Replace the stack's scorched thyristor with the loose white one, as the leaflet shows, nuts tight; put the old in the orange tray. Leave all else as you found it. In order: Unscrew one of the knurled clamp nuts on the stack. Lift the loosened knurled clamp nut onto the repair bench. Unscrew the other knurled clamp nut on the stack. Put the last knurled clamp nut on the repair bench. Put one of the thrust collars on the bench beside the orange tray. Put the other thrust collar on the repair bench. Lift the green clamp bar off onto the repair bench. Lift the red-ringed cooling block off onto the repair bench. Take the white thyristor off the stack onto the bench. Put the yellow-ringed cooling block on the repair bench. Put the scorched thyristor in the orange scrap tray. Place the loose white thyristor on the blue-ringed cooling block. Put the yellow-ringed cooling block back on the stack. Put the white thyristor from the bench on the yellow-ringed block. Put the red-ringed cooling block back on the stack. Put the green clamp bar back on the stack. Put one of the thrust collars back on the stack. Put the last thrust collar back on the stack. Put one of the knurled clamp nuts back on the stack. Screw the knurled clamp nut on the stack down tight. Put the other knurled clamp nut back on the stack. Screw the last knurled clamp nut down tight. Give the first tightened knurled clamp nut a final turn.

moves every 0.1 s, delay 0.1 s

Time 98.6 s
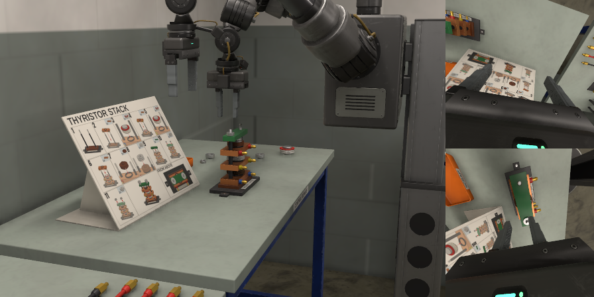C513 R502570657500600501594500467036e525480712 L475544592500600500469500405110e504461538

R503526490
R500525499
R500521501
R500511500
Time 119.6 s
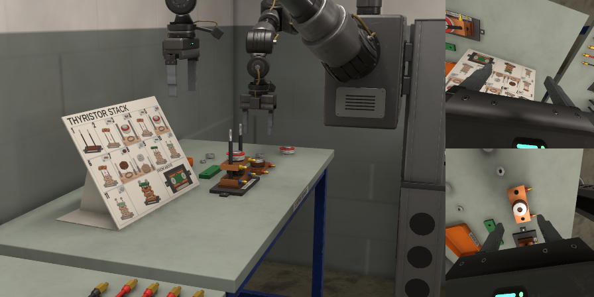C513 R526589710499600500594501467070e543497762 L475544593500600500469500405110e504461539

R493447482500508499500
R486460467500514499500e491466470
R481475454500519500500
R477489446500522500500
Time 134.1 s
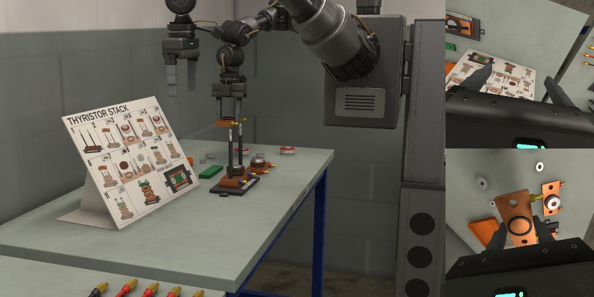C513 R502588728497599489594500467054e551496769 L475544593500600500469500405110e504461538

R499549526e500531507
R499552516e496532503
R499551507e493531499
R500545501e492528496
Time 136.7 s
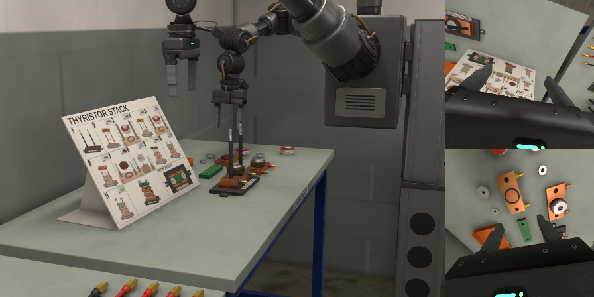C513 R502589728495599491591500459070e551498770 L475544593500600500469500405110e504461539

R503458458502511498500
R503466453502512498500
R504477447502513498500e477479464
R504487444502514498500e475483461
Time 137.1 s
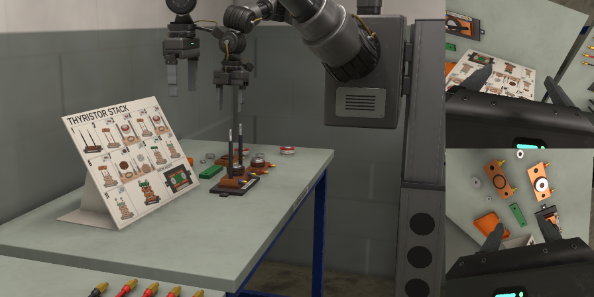C513 R504573712496600494584500446070e545487760 L475544593500600500469500405110e504461539

R504494441502515498500e474480452
R504498441501516498500e475484449
R505500441501516498500e476490448
R505500441501516498500
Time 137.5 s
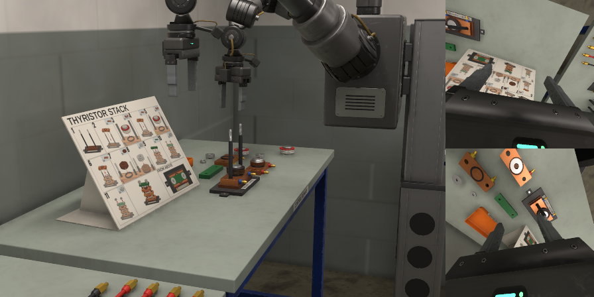C513 R505569690497600498571501430070e536480742 L475544593500600500469500405110e504461539

R505502445501514498500
R504507452501512498500
R503522468500509499500
R501538483500505500500
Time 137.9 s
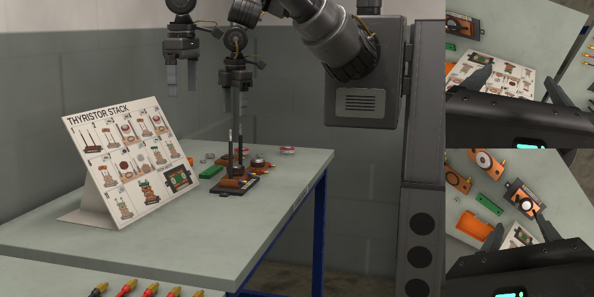C513 R507570668500600500556500417070e527480723 L475544592500600500469500405110e504461539

R500551496e484535492
R500557499e485538494
R501559501e486545496
R501557500e488549498
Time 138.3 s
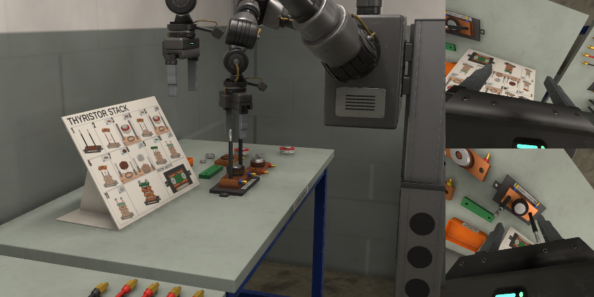C513 R507588663500600500552500415070e521492717 L475544593500600500469500405110e504461539

R500546500
R500536500
R500525501
R501519500
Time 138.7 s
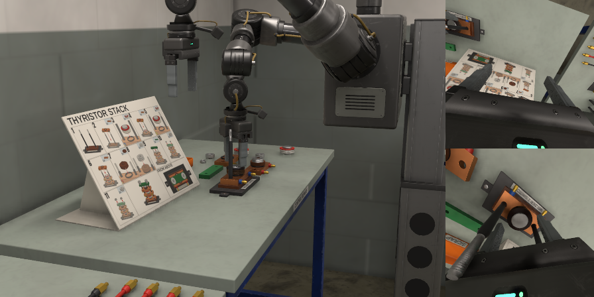C513 R507607663500600500553500415070e517509716 L475544593500600500469500405110e504461539

R500511500
hold
R500500500
hold
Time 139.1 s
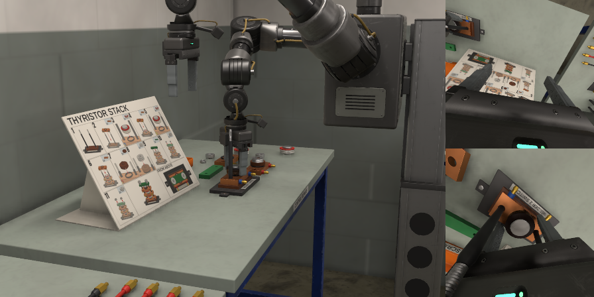C513 R507612663500600500553500415070e516513716 L475544593500600500469500405110e504461539

hold
R500499500500500500460
R500499500500500500460
R500500500500500500460
R501500500500500500460
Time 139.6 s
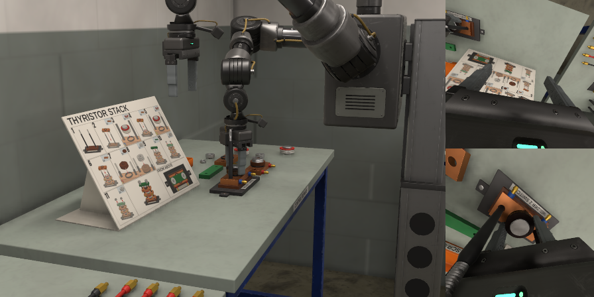C513 R507612663500600500553500415055e517513716 L475544593500600500469500405110e504461539

R501500500500500500490
R501500500500500500490
R500500500500500500490
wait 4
R500493500
R500484500
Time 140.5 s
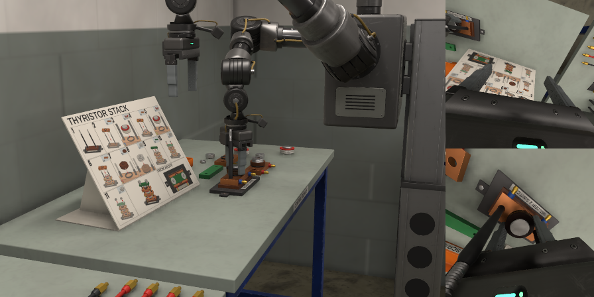C513 R508612663500600500553500415055e516513716 L475544593500600500469500405110e504461539

R500469500
R500456500e506465504
R501446500e509456505
R501441500
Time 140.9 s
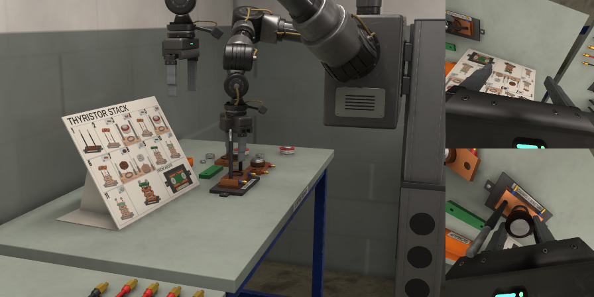C513 R507599663499600500553500415055e518505717 L475544593500600500469500405110e504461539

R500438500
R499439501500501499500
R495448505500502499500
R488460511500505499500e516466506
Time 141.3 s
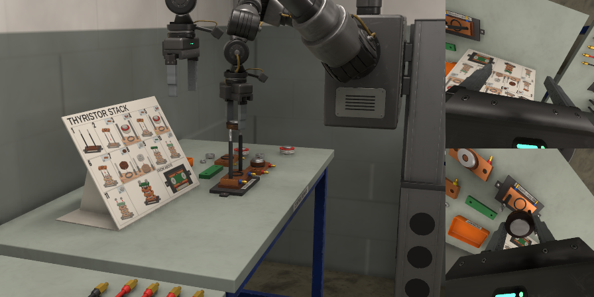C513 R507576664500600500552500415055e523488719 L475544593500600500469500405110e504461539

R476476523500510500500e514474508
R464489533500514500500e509488512
R457498540500517500500e503502514
R454500542500518500500e501506512
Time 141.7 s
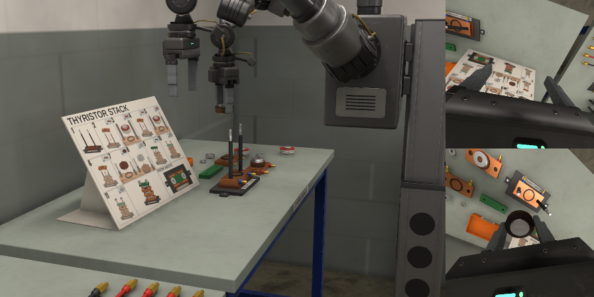C513 R497567673501600500540500408055e528478722 L475544592500600500469500405110e504461539

R455500542500519501500e499507507
R456500541500519501500e497509503
R456504541501518501500e493513498
R456511540501517501500e490518493
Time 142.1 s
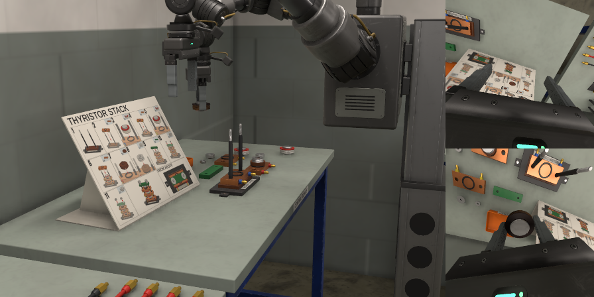C513 R479568689501600499515499401055e527481726 L475544593500600500469500405110e504461539

R460523536501516501500e486527491
R464535532501515501500e485534490
R471545527500512500500
R475550523500510501500
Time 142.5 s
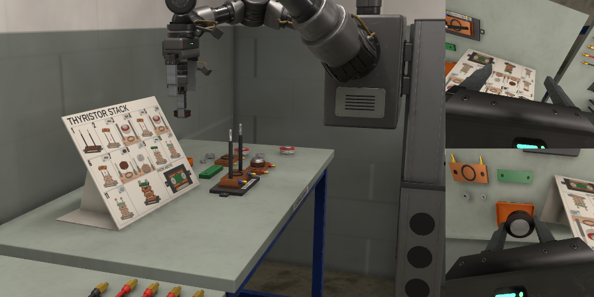C513 R464578703501600500494500400055e523491723 L475544593500600500469500405110e504461539

R480551518501508501500
R484549515501507501500
R490537509
R495525504500502500500
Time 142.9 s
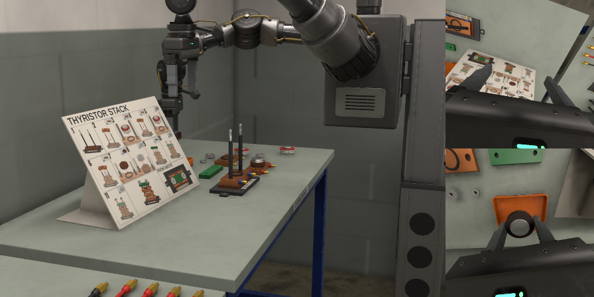C513 R456597710500600500483500401055e517508717 L475544593500600500469500405110e504461539

R499512499
hold
hold
R500499500
